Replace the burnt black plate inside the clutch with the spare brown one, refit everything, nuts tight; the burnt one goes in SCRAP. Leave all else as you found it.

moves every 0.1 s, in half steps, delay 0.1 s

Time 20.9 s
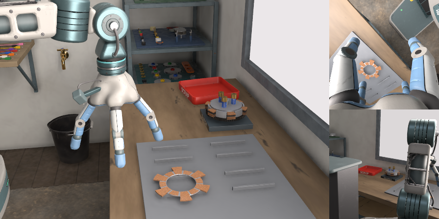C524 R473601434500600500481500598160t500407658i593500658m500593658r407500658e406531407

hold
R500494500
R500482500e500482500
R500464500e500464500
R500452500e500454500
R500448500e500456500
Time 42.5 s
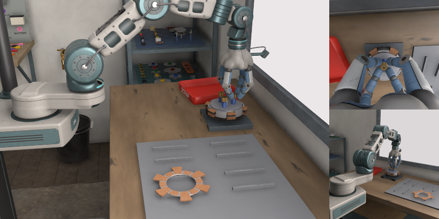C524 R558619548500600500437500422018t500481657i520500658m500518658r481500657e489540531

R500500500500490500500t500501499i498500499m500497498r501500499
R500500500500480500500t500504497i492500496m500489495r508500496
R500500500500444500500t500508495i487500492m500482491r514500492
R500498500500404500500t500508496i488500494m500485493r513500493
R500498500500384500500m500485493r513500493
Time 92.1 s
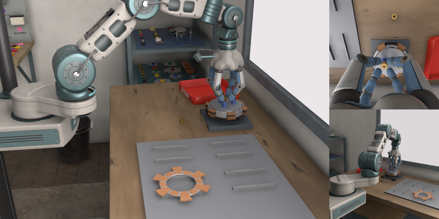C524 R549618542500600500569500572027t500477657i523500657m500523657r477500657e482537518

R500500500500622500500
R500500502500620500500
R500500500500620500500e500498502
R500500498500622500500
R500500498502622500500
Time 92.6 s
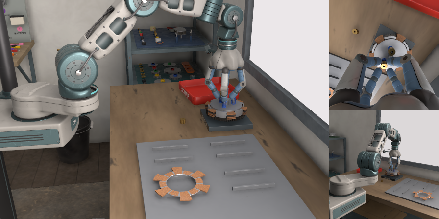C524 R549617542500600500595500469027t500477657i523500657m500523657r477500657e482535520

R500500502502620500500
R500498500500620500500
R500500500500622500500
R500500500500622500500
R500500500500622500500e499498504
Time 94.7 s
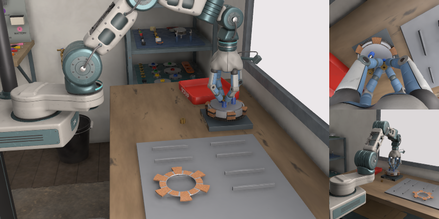C524 R549619542500600500410500457016t500483658i518500658m500518658r482500658e482532525

R500500500500442500500t500506496i486500494m500489494r511500494
R500500500500404500500t500511493i480500489m500483489r517500490
R500500500500386500500m500483490r517500491e499506486
R500498500500382500500i482500490
R498498500500380500500
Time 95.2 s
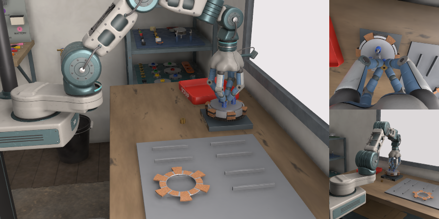C524 R549619542500600500461500408013t500484657i515500657m500516657r483500657e483533523

R500498500500380500500
R500498498500380500500i483500491
R500498498500380500500
R500498498500380500500e501510487
R500498498500380500500
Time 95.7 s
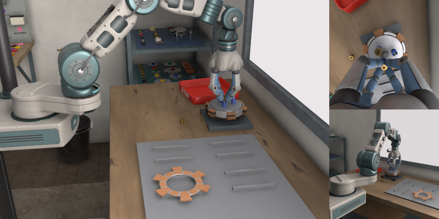C524 R549619542500600500565499424013t500484657i515500657m500516657r483500657e482534521

R500498498500382500500
R500498500500382500500
R500498500500380502500
R500498500500380500500
R500498500500380500500
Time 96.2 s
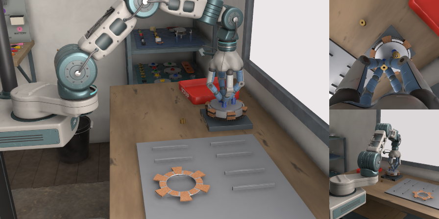C524 R549619542500600500597500523013t500484657i516500657m500516657r483500657e483536519

R502498500500380500500e501512494
R502498500498380500500
R500498500500382498500
R502498500500382500500
R502498500500380500500
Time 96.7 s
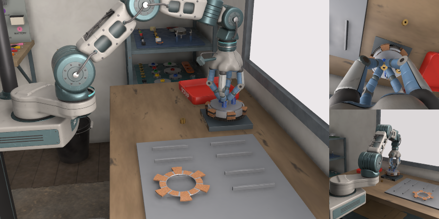C524 R549619542500600500524500597013t500484657i516500657m500516657r483500657e482538518

R502498500500380500500
R500498500500380498500e496510493
R500498500500380498500
R500498500500388500500
R500498500500430500500
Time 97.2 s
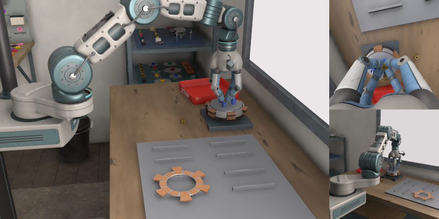C524 R549618542500600500424500565013t500484657i516500657m500516657r483500657e482540517

R500498500500474500500
hold
hold
R500496500500504500500t500507497i486500493m501487494r512500494
R500496500500514500500t500502499i495500498m500496498r504500498
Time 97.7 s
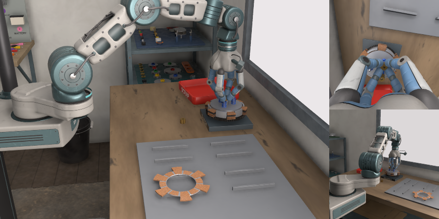C524 R549618542500600500412500548013t500484657i516500657m500516657r483500657e483540516

R500496500500554498500t500499500i501500500m500501500r499500500
R500494500500596498500t500497500i503500500m500503500r497500500
R500494502500618500500t500496500i504500500m500504500r496500500
R500496500500622502500i503500499m500503499
R500498500500622500500r498500500e500498502
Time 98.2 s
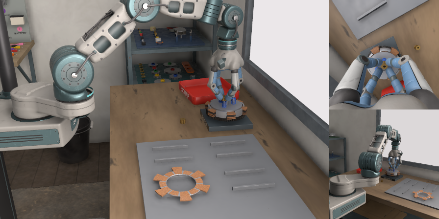C524 R549617542500600500465500594021t500480657i519500658m500520657r480500657e482539517

R498498498500622500500t500499500i502500500m500501500
R498500500502620500500t500498500i502500500r499500500
R500500502502620500500m500501500
R500500500500622500500m500501500r499500500
R500500498500622500500
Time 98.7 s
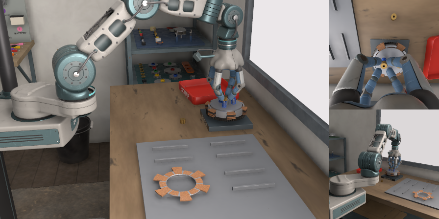C524 R549617542501600500569500572025t500478657i522500657m500522657r478500657e482537518

R500500500500620500500
R500500500500620500500e500500502
R500500500500622500500
R500500498502622500500
R500500500502622500500
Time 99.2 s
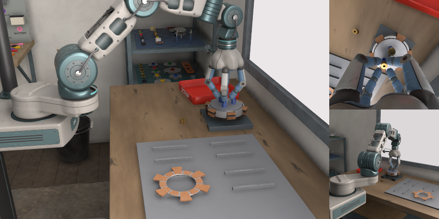C524 R549617542500600499595500469026t500477657i522500657m500523657r478500657e482535520

R500500500500620500500
R500498500500620500500
R500500500500622500500
R500500500500622500500
R500500500500620500500e498496502
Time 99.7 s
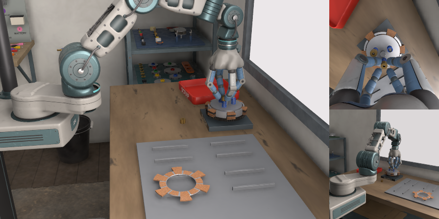C524 R549617542500600500514500401026t500477657i522500657m500523657r478500657e482533522

R500500500500620500500
R500504498500622500500
R500504502500622498500
R500504502500612498500
R500502498500572500500
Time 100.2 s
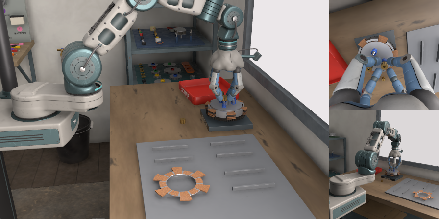C524 R549618542500600500418500443026t500477657i522500657m500523657r478500657e482532524

hold
R500500500500504500500
hold
hold
R500500500500496500500t500505500i496500500m500495500r504500500
R500500500500492500500t500509500m500491500
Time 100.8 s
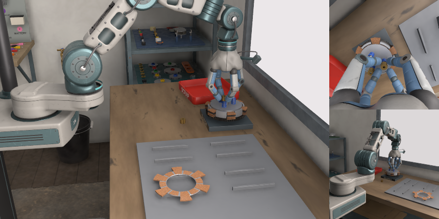C524 R549618542500600500407500462026t500477657i522500657m500523657r478500657e482531525

R500500500500492500500t500504500i496500500m500496500r504500500
R500500500500492500500t500504500i496500500m500496500r504500500
R500500500500490500500t500499500i496500500m500501500r504500500
R500500500500480500500i496500500r502500500
R500500500500444500500t500504498i495500497m500493497r506500497
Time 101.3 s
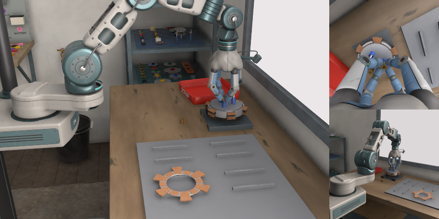C524 R549618542500600500411500454017t500482658i517500658m500518658r482500658e482531525

R500500500500404500500t500510495i488500493m500486493r512500493
R500500500500384500500t500513494i483500490m500481490r518500490e501508485
R500500500500380500500
R500498498500380500500
R500498500500380500500
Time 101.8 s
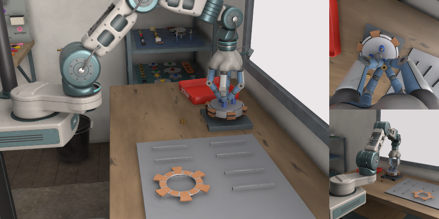C524 R549618542500600500482500402013t500484657i516500657m500516657r484500657e482533522

R500498500500380500500
R500498498500380500500
R500498500500380500500
R500498500500382500500e502512489
R500498500500382500500
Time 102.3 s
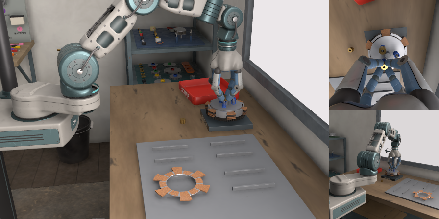C524 R549618542500600500580500440013t500484657i516500657m500516657r484500657e482534521

R500498500500380500500
R500498500500380500500
R500498500500380500500
R502498500500380500500
R500498500500380500500
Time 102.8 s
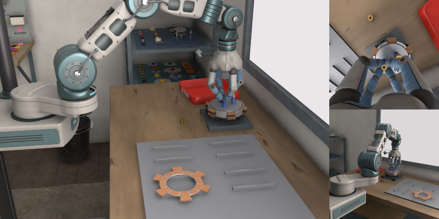C524 R549618542500600500590500544013t500484657i516500657m500516657r484500657e482536519

R500498500500380500500
R500498500500380500500e501510494
R500498500500380498500
R500498500500380498500
R500498500498382500500
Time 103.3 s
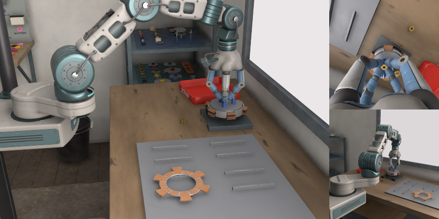C524 R549618542500600500501500600013t500484657i516500657m500516657r484500657e482538517

R500498500498382500500
R500498500500380500500e499510494
R500498500500380500500
R500500500500380500500
R500500502500388500500
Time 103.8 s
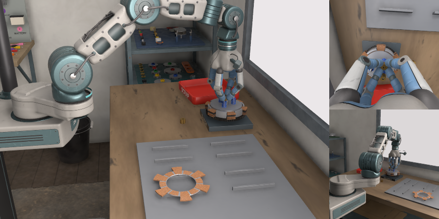C524 R549618542500600500411500546013t500484657i516500657m500516657r484500657e483540517

R498498500500430500500
R500494500500474500500
R500492500
R500494498
R500496498
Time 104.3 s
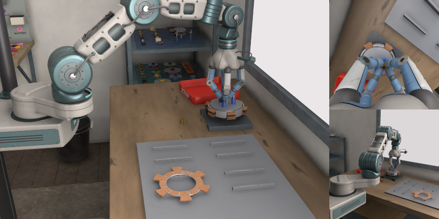C524 R549617542500600500400500505013t500484657i516500657m500516657r484500657e482540516

R500498500
hold
hold
R500482500
R498466500500502500500
R495464503500510500500
